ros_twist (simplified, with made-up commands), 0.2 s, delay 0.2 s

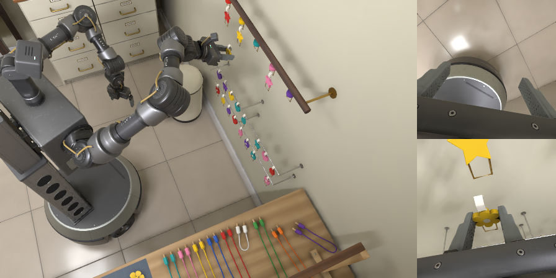R 718 -320 1084, 82 -33 -47, -37 -93 0, 37. L 420 131 577, 0 0 -100, 39 -92 0, 110. Base. Camera -29 -882 2085, 36 30 -88, 70 -71 4

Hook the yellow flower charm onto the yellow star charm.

right_twist: {linear: {x: -0.002, y: -0.003, z: 0.003}, angular: {x: 0.00, y: 0.00, z: 0.00}}
right_gripper: {position: 0.036}
left_twist: {linear: {x: 0.000, y: 0.000, z: 0.000}, angular: {x: 0.00, y: 0.00, z: 0.00}}
left_gripper: {position: 0.110}
cmd_vel: {linear: {x: 0.000, y: 0.000}, angular: {z: 0.00}}
